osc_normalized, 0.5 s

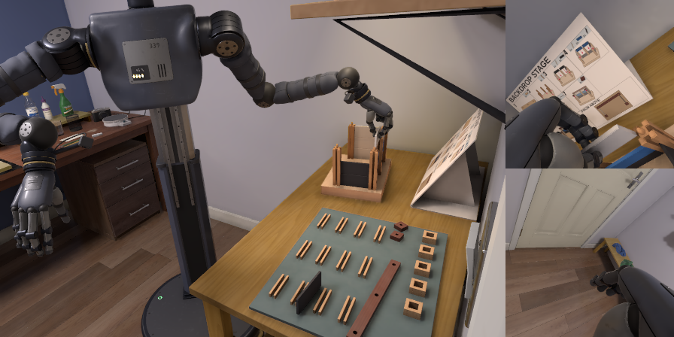R 484 -208 252, 0 0 -100, 100 0 0, 96, tips 15 -12 123, 21 106 124, 4 106 125, -13 107 122, -28 104 102. L 73 715 224, -15 9 -98, -49 -87 -1, 2, tips 15 -36 124, 24 -53 126, 6 -54 125, -10 -41 59, -22 -41 54. Base. Camera 1176 178 664, -90 7 -42, 12 99 -9

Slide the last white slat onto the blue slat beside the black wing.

[0.000, 0.000, 0.000, 0.000, 0.000, 0.000, -1.00, 0.000, 0.000, 0.000, 0.000, 0.000, 0.000, 0.000, 0.000, 0.000, 0.000, 0.000, 0.000, 0.000, 0.000, 0.000, 0.002, -0.003, -0.073, 0.000, 0.008, 0.002, 1.00, 0.000, 0.000, 0.000, 0.000, 0.000, 0.000, 0.000, 0.000, 0.000, 0.000, 0.000, 0.000, 0.000, 0.000, 0.000, 0.000, 0.000, 0.000]
